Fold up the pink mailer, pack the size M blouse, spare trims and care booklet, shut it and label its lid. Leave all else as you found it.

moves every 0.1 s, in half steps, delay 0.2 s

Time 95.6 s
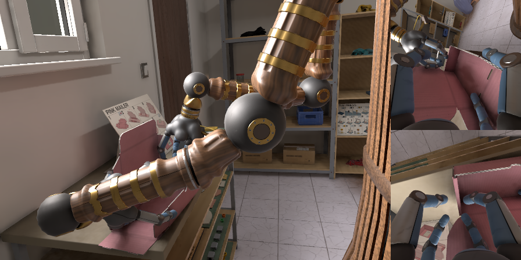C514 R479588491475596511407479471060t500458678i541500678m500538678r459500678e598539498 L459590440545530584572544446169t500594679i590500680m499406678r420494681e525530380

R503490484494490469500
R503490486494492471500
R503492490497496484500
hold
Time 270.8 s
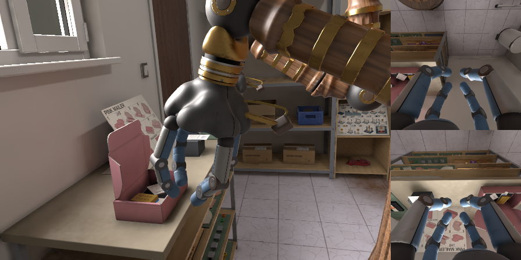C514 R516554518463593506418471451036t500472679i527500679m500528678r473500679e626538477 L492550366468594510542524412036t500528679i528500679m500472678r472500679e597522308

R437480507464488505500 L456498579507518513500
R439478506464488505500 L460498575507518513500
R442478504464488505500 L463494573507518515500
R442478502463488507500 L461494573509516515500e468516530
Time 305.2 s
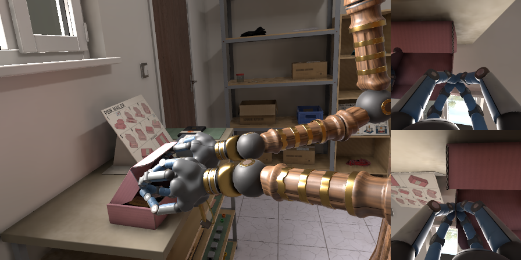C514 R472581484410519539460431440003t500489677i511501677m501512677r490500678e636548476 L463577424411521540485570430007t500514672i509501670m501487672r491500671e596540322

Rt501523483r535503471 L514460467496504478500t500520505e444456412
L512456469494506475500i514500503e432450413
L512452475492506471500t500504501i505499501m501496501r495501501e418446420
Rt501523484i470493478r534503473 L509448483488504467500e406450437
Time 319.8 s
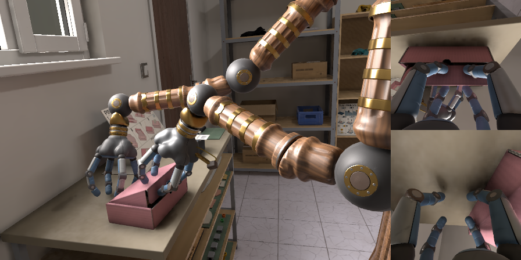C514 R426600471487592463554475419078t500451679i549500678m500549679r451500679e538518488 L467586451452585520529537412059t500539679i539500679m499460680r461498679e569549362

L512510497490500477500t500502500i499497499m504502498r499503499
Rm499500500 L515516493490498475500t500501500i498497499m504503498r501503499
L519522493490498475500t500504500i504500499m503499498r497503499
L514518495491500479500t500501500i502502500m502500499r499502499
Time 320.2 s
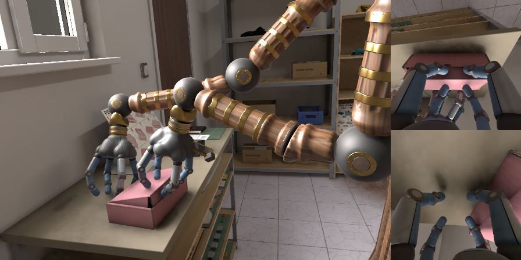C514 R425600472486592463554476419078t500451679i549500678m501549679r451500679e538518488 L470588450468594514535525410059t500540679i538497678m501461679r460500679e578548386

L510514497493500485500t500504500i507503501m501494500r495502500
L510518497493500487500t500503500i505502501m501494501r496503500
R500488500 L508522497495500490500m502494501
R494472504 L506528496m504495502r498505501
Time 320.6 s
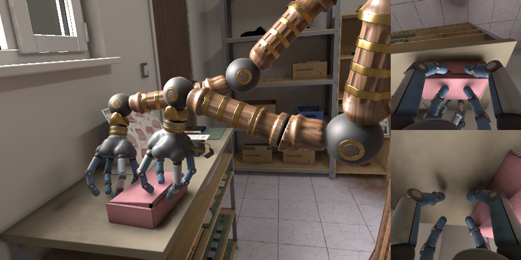C514 R425600472486592463554476419078t500451679i549500678m500549679r451500679e538518488 L472590450478597509537517409066t500543679i543500679m498458677r455497678e578546397

R495458510e492494497 L504528496m506494503r500506502
R503452520 Lr501507503
R512450531 L504518494m507494504
R521444546 L506506494m508493505r501508503
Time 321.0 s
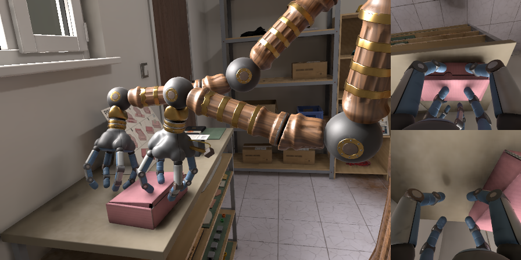C514 R425592474485592463554476419078t500451679i549500678m500549679r451500679e538518488 L472590450478597509537517409067t500544679i545500679m497458676r453497677e578546397

R528440556 L506488496r501509503e498490534
R532438560 L506468496m508494504r501510502e497488540
R534436561 L497450492502500496500m502499501r501503500e491486541
R536436559 L483442483506500498500m496503499r501497499
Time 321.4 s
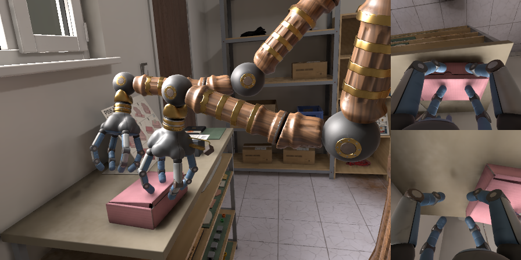C514 R430580486485592463554476419078t500451679i549500678m500549679r451500679e543523492 L473587449480598508537515408074t500545679i545500679m505451681r454505680e578545400

R527454542 L464448471510500497500m495505498r501495498
R511480517 L443458462514500497500r500495499
R502498502 L429466455518502497500
L425470452520502499500
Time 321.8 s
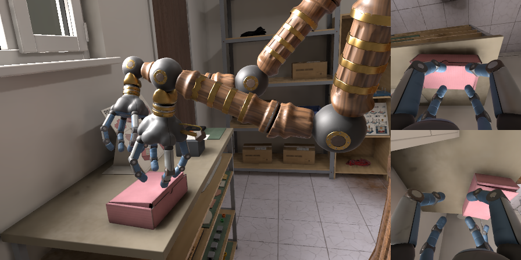C514 R435571495485592463554476419078t500451679i549500678m500549679r451500679e546524496 L465576444483597516537521410071t500545679i545500679m501454680r456501679e573542408

L447476464514500501500e454478531
L479488484506500500500
R504496498 L502496498502500502500
L506498500
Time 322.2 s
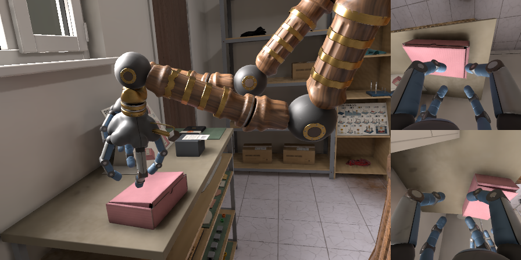C514 R435571495486592463554476419078t500451679i549500678m500549679r451500679e546524496 L453571438484595526537530412070t500545679i545500679m500455679r455500679e563538414

hold
hold
hold
R500500498 L500502500
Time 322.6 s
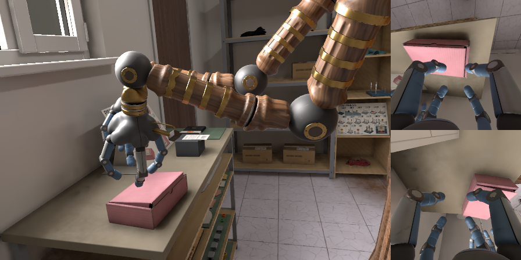C514 R435571495486592463554476419078t500451679i549500678m500549679r451500679e546524496 L453571438483595526536530412070t500545679i545500679m500455679r455500679e564538414

hold
hold
L506500504498500500500
L519510536488500497500
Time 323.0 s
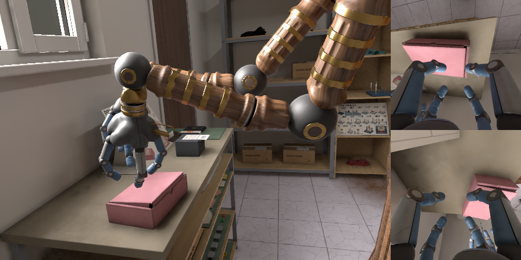C514 R435571495486592463554476419078t500451679i549500678m500549679r451500679e545524496 L453571438483595526536530412070t500545679i545500679m500455679r455500679e564538414

L535518571480498495500
L540522583476498496500e515484537
L536524577478498496500e513482539
L528528556484500497500e506486527
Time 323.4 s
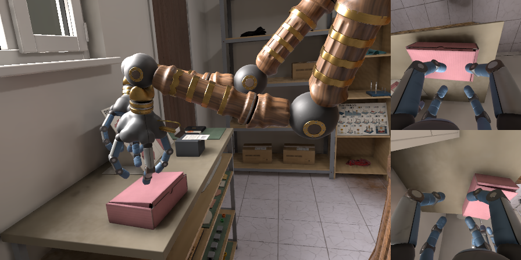C514 R435571495486592463554476419078t500451679i549500678m500549679r451500679e545524496 L459575450486598514538518409070t500545679i545500679m500455679r455500679e567536418

L518532533490500497500e501492514
R500498496 L509532513e500498504
L504528502500500500500
L502522496
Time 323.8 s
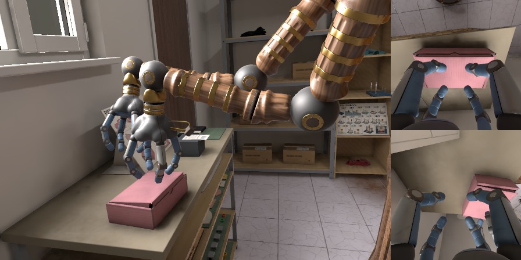C514 R435571495486592463554476419078t500451679i549500678m500549679r451500679e545524496 L463582459487599505539510408070t500545679i545500679m500455679r455500679e569535421

L502518496
L502514498
L502512498
hold
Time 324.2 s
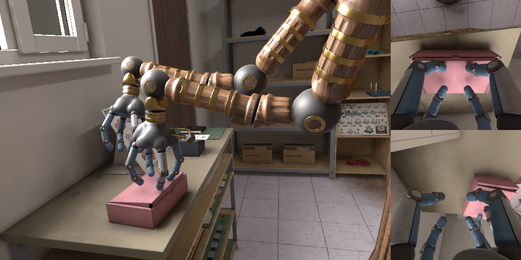C514 R435571495486592463554476419078t500451679i549500678m500549679r451500679e545524496 L463586458487599505539510408070t500544678i544500679m500455679r455500679e569536420

hold
hold
R470514472502502504500 L506494496t500502501
R440532443503502508500 L513480493
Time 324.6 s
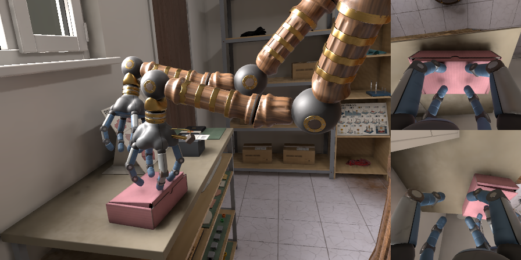C514 R435571495486592463554476419078t500451679i549500678m500549679r451500679e545523496 L463586458488599505538509408069t500544678i544499678m500455679r455500679e569536420

R429538431503502508500 L521468490t500501501
R431536433503504510500 L529462486
R442540444503506510500 L535462485t500499500e517504493
R457546457501504508500 L537464485
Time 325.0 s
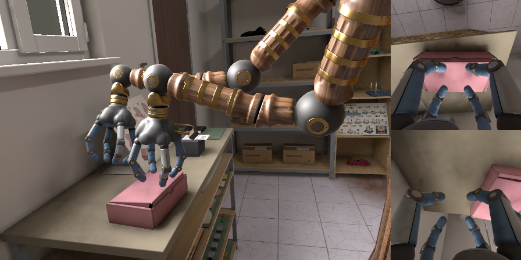C514 R420579482480592465554480418078t500451679i549500678m500549679r451500678e538517492 L467581457487599505539510408071t500545679i545500679m500455679r455500679e571538417

R474552476501502508500 L525478492
R487560491502502506500
R494566500
R498562502502502504500
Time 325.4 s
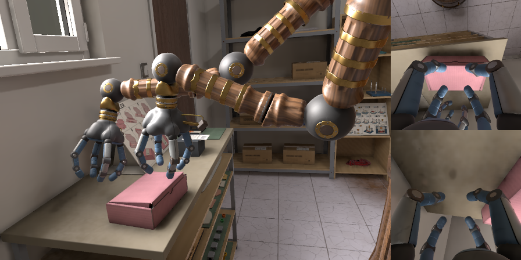C514 R412591477476591466553483417078t500451679i549500678m500549679r451500678e532512490 L472576455487599506539510408070t500545679i545500679m500455679r455500679e574539415

R500536500 L502498498
hold
hold
R506498498
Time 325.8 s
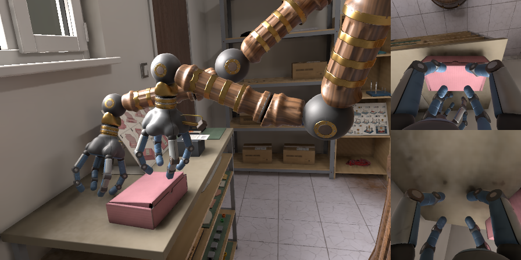C514 R411599477474591467553484416078t500451679i549500678m500549679r451500678e531510490 L472576455487599505539510408070t500545679i545500679m500455679r455500679e574539415

hold
hold
R504498500
hold
hold
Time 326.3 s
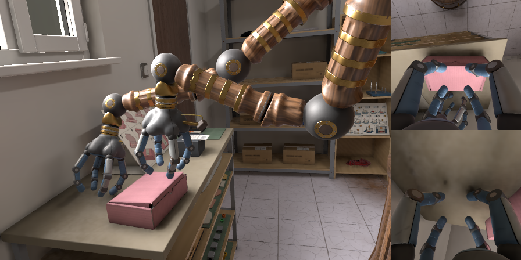C514 R412600477474591467553484416078t500451679i549500678m500549679r451500678e531510490 L472576455487599505539510408070t500545679i545500679m500455679r455500679e574539415

R504496498
hold
hold
R544498481499498492500
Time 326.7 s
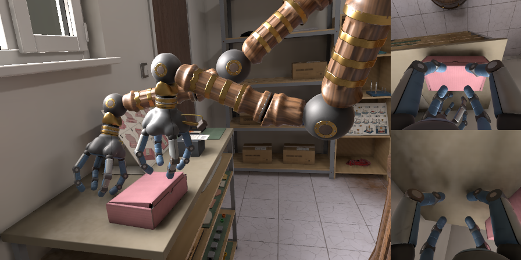C514 R412600477474591467552484416078t500451679i549500678m500549679r451500678e531511490 L472576455487599505539510408070t500545679i545500679m500455679r455500679e574539415

R587502464497494486500
R606508456495492482500
R601504457495492482500
R568504471497494488500
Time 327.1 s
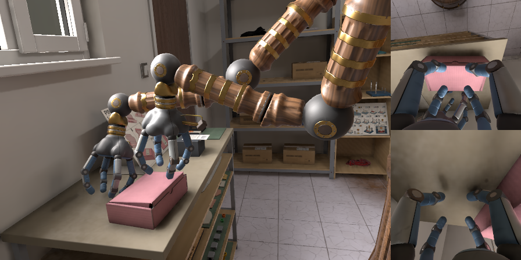C514 R426600471483592465553478418078t500451679i549500678m500549679r451500678e542522487 L472576455487599505539510408070t500545679i545500679m500455679r455500679e574539415

R529504486
hold
hold
Rm502500500
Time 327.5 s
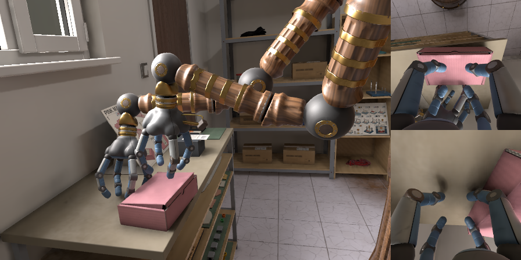C514 R435601467489592463554474420078t500451679i549500678m499548679r451500678e547526486 L472576455487599505539510408070t500545679i545500679m500455679r455500679e574538416

R504500498m502500500
R504500498500500500500
L498516502
L494538506
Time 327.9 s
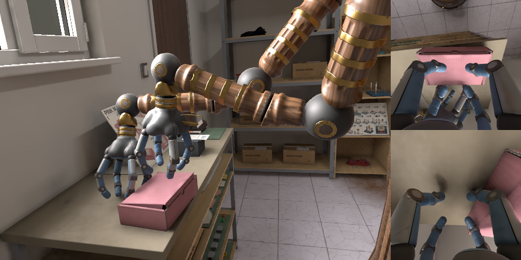C514 R435601467489592462554473420078t500451679i549500678m499548679r451500678e547526486 L472576455487599505539510408070t500545679i545500679m500455679r455500679e574538415

Rm503501500 L494544504500498502500
L496536502
L500526502
L502516500
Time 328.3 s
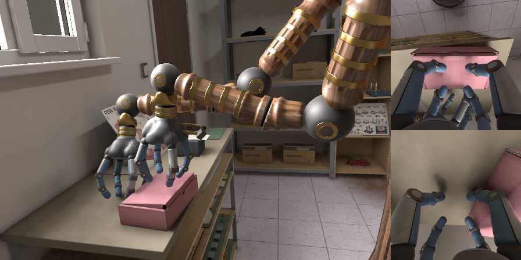C514 R435601467490592462554473420078t500451679i549500678m500549679r451500678e547525486 L470585456487599505539510409070t500545679i545500679m500455679r455500679e574539413

L502508500
L502504498
hold
hold
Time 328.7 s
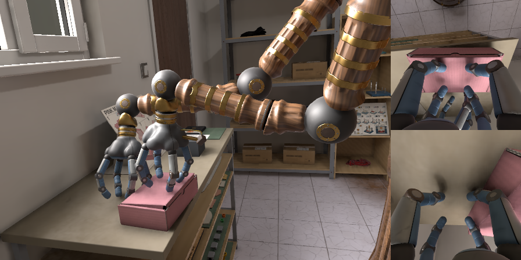C514 R435601467489592462554473420078t500451679i549500678m500549679r451500678e547525486 L470587456487599505539510409070t500544679i545500679m500455679r455500679e574540413

L502502500
L502506500t500501500
L500508498
L500506498e499496510
hold
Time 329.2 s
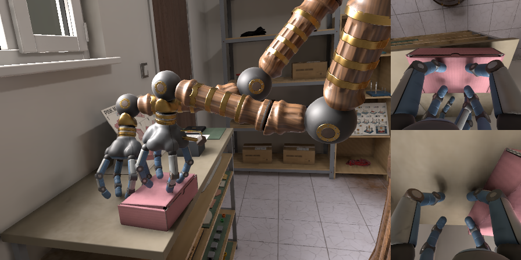C514 R435601467490592462554473420078t500451679i549500678m500549679r451500678e547525486 L470588456487599505539510409070t500545679i545500679m500455679r455500679e574540412

hold
Rm503501501
hold
R502494500 L502502500
R496470506e488490495 L502504500
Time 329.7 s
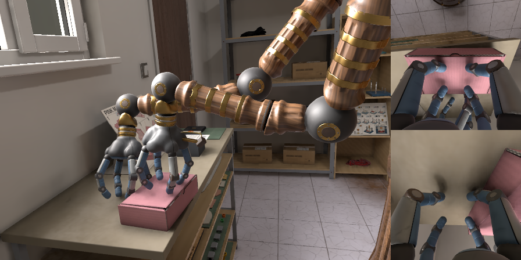C514 R435601467490592462554473420078t500451679i549500678m500549679r451500678e547525486 L470588456487599505539510409070t500545679i545500679m500455679r455500679e574540413

R491444515 L502506498
R494424532502498502500m499500499 L502506498
R505422546502498504500m498499499 L502506498
R514418557 L502506500
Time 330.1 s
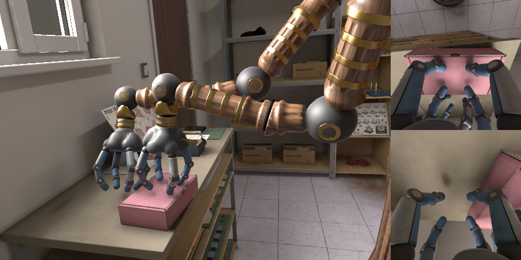C514 R434591471489592463554474420079t500451679i549500678m502549679r451500678e546525487 L470590456487599505539510409070t500545679i545500679m500455679r455500679e574540413

R518422557500498504500 L502506500
R511450539m499500500 L502504498
R505484512 L502504498
R500498498500500498500 Li501500500
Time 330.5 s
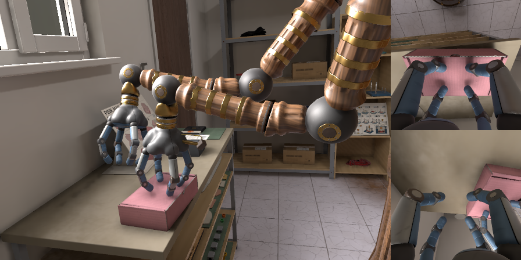C514 R437576482486592463556477420078t500451679i549500678m500549679r451500678e548526491 L470590456487599505539510409070t500545679i544500679m500455679r455500679e574540412

R500498496
hold
hold
R528488522509504509500t500505500i495500500m500495500r505500500 L506486496502500506500
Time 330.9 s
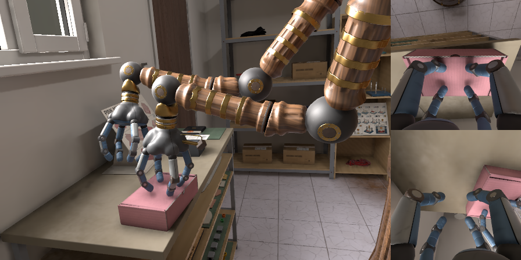C514 R437576482487592463556476420078t500451679i549500678m500549679r451500678e548526491 L470590456487599505539509409070t500545679i544500678m500455679r455500679e574540413

R555480544517510517500t500510500i490500500m500489500r510500500 L514472495505500510500
R570476553518512521500t500511500i489500500m500488500r511500500 L529470488507500517500
R569474549519512519500t500511500i489500500m500488500r511500500 L539478485507500521500
R555480540515510515500t500511500i489500500m500489500r512500500 L535492485507500519500
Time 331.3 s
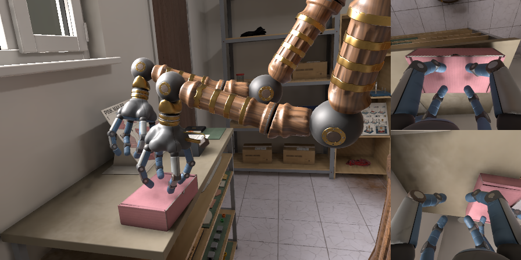C514 R445572491475593473553490416061t500460679i541500679m500540679r459500679e562535491 L473586455480598507539515409071t500545679i545500679m500455679r455500679e578543404

R538488529511506511500t500503499i495500498m500495498r505500498 L525500488507500515500
R530492526509506509500t500511495i483500493m500483492r517500493 L519504487507500513500
R534490531511506509500t500502500i497500500m500498500r503500500 L519508489507500513500
R547484538513508513500t500506499i493500498m500492498r507500498 L519518491507500513500
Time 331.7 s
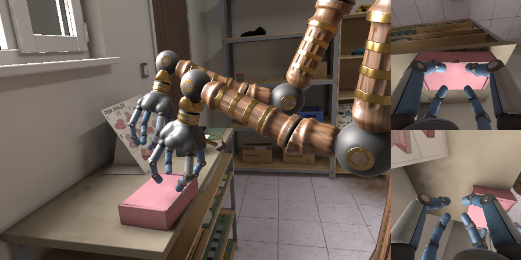C514 R455569498465592484548503412041t500469677i530500676m500529676r470500676e575542490 L479585453467594512536524410071t500545679i545500679m500455679r455500679e577549379

R557480542517510517500t500511495i484500492m500484492r516500492 L517528493507500515500e463496401
R563478549519512519500t500497501i504500502m500504502r496500502 L510530495505502512500e484496439
R564478553519512519500t500503499i495500499m500495499r505500499 L500528500503502508500e500498474
R564484557517510519500t500492505i512500507m500513507r488500507 L488518505504500504500e509502509
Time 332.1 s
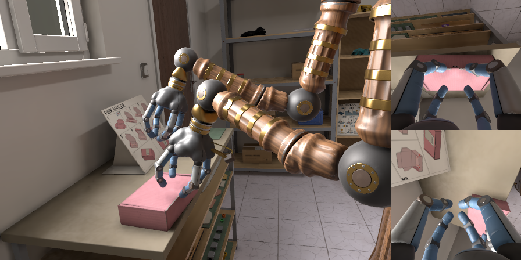C514 R465565508453588498540519410018t500479674i518500672m500516672r482500672e591547488 L481590452457589515533531411071t500545679i545500679m500455679r455500679e569549357

R560492559515506517500t500496503 L479508509e518504533
R556500562513500517500 L475500510e520506550
R553508566509496517500 L471500510t500499500i499499500
R553514566507494517500 L469498510
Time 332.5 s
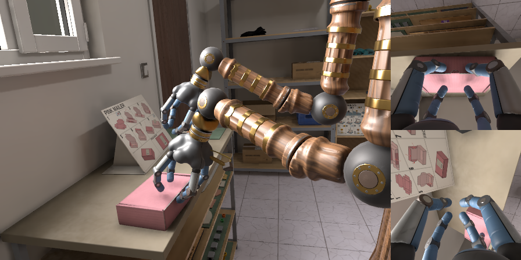C514 R478562521442581510533534412037t500471679i528500678m500528678r472500679e609550485 L477593454456588517533533412071t500545679i546501679m500455679r455500679e572550362

R551516568507492517500 L473498510
R551518568507490515500 L492490503500500500500
R551518568505490514500 L510478495
R551516568505492514500 L513460491496500496500
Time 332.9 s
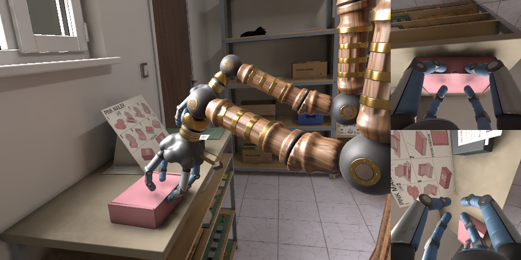C514 R489566537432573509534542416039t500471679i529500679m500529679r471500679e622550482 L472592456457589517533533411070t500545679i545500679m500455679r455500679e574550371

R549516566507492517500 L506448494495500490500t500497500i498500500m500503500r502500500
R540514557505492514500 L494454502497500488500t500492500i492500500m500509500r508500500
R533512545503494510500 L482466505497500488500i489500500m500506500r511500500
R527508536503496508500 L476474504495500488500i495500500m500506499r505500500
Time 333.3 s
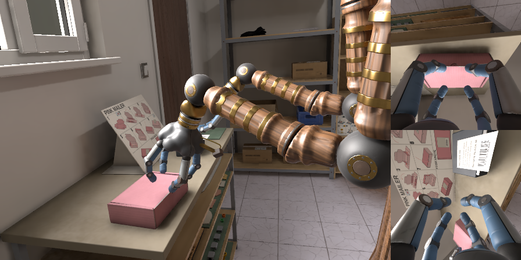C514 R499569550424565507534549420039t500471679i529500679m500529679r471500679e629550480 L473583455462591515534529411064t500541679i543500679m500458679r457500679e576549380

R526508532504498506500e521496514 L476476502495498490500t500496500i495500500m500505500r505500500
R518506521502498504500e530496528 L478484500496498494500t500496499i495500498m500508498r505500498
R513502513502498504500e532494532 L482492501496500496500t500489495i484500493m500517493r516500493
R513502511502498504500e530494530 L484494499498500496500t500497499i496500499m500504499r504500499
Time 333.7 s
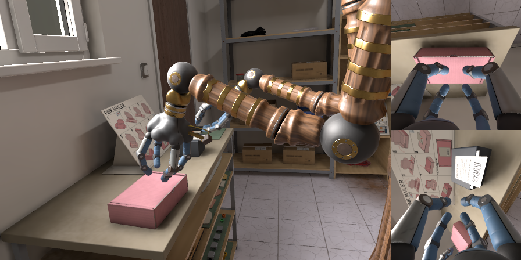C514 R504571558421561506534552422039t500470679i529500679m500529679r471500679e633549482 L468578456469594512537523410050t500535679i535500679m500465679r465500679e576545399

R511502511502498504500e530494530 L484496501498500496500t500502501i503500502m500496502r497500502
R511502511502498502500e528494532 L482496501498500496500m500492504
R511502511502498502500e528492532 L482496503498500496500
R511500513502498504500e530490532 L482496501498498496500
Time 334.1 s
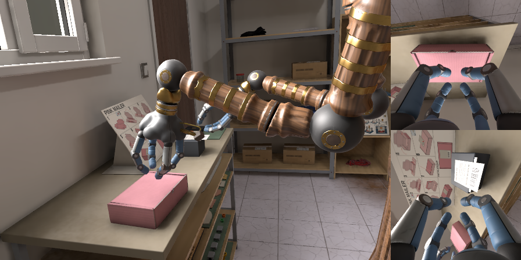C514 R506572561420559505534554423039t500470679i529500679m500529679r471500679e640547489 L464578456473596511537520409045t500533678i532500678m500468678r468500678e573542408

R511500511e530488532 L482496499498500496500
R511502511502498504500e530488532 L484496501498500496500
R513504513502498504500e535484539 L480496501498500496500
R519504519502498506500e550474560 L470494504496500494500
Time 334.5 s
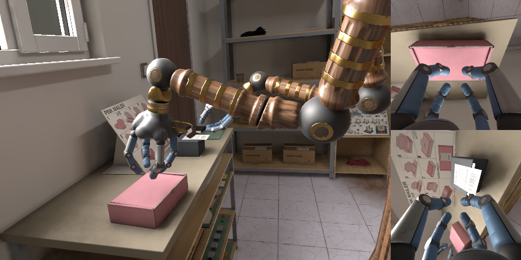C514 R508573564418557505534555424039t500470679i529500679m500529679r471500679e647545496 L460577457477597509538517409047t500534679i533500679m500467679r467500679e569539414

R522504526503496508500e564460581 L460494505497500492500
R524508532503496508500e571448597 L456494505497500490500
R524506532503496508500e568434607 L458494503497500490500
R520504524502496506500e555434598 L466494503497500492500
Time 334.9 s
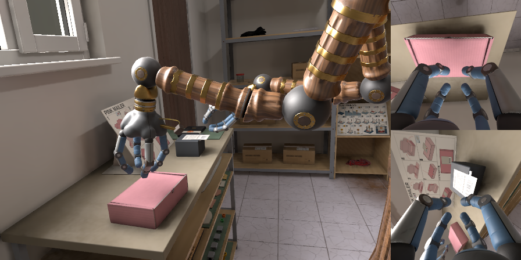C514 R512574570416554503534558426039t500470679i529500679m500529679r471500679e661537512 L452577458483598506539512409047t500534679i533500679m500467679r467500679e560532424

R517502515502498504500e538442579 L474496502498498496500
R513502511502498504500e529446570 L480498499498500498500
R513500509502498504500e524440576 L482496499498500496500
R513502511502498504500e520430586 L480496501498500496500
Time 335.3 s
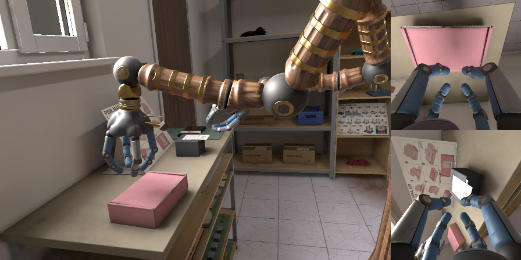C514 R515575574414551502534560427039t500470679i529500679m500529679r471500679e671523531 L445576459488599504540508409047t500534679i533500679m500467679r467500679e552526429

R511504509502498504500e511412601 L480496503498500496500
R511502511502498504500e497394616 L480496503498500496500
R511500513e486392611 L482496501500500496500
R511500511502500502500e473402596 L480498499500500496500
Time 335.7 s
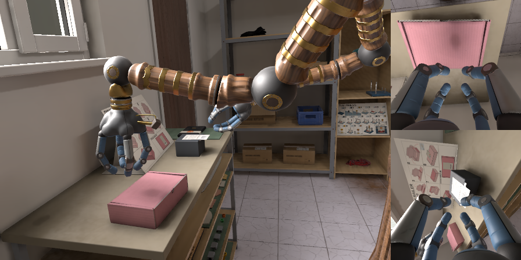C514 R518576577412548501533562428039t500470679i529500679m500529679r471500679e674505551 L441576460492600502540505408047t500534679i533500679m500467679r467500679e546521432

R510498507e470422574 L484496499498500498500
R506496502502500500500e479458541 L492496497
L500496498500500500500
hold
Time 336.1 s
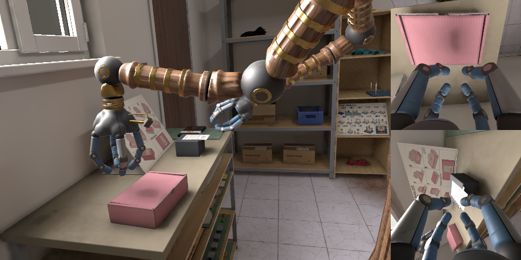C514 R519577580412548502532563429039t500470679i529500679m500529679r471500679e670489566 L437576461495600501540503408047t500534679i533500679m500467679r467500679e541518433

hold
L502500498
hold
R502504496500502502500e503520482
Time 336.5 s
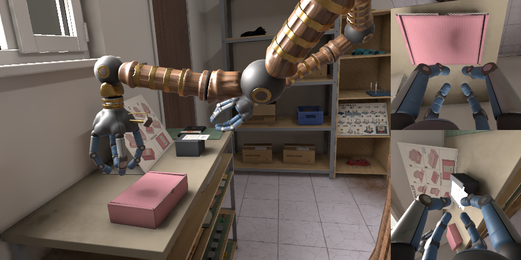C514 R520577580412548502532563429039t500470679i529500679m500529679r471500679e670489566 L437575461495600501540503408047t500534679i533500679m500467679r467500679e541518433

R504512494498506502500e518558451
R505514490498510502500e529596410
R505518490500514502500e522608391
R503526492500514502500
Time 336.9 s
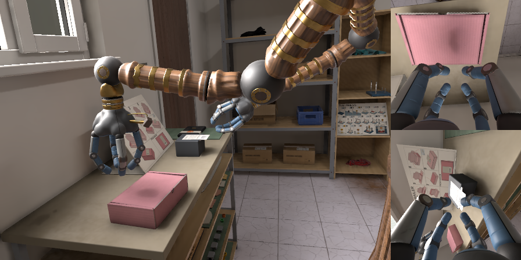C514 R520579579412547505529562427039t500470679i529500679m500529679r471500679e674500555 L437575461495600501540503408047t500534679i533500679m500467679r467500679e541518433

R497534490500512500500e489566431
R493540487500510500500e484552449
R493530489500506500500e486532473
Re493514491
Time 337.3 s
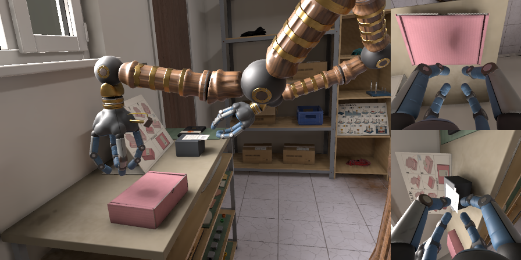C514 R519586578412546513522562425039t500470679i529500679m500529679r471500679e674515539 L437575461495600501540503408047t500534679i533500679m500467679r467500679e541518433

Re496504500
Re496500502
Re496500504
Re496500504
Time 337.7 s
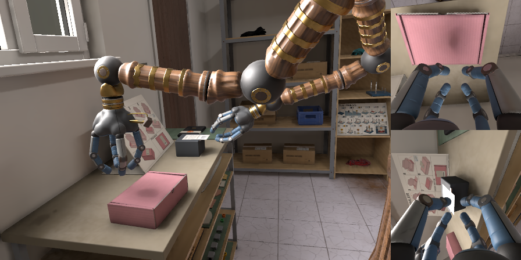C514 R519588577412546514521562425039t500470679i529500679m500529679r471500679e673517538 L437575461495600501540503408047t500534679i533500679m500467679r467500679e541518433

Re496500506
hold
R492504495
R480510495e477512506
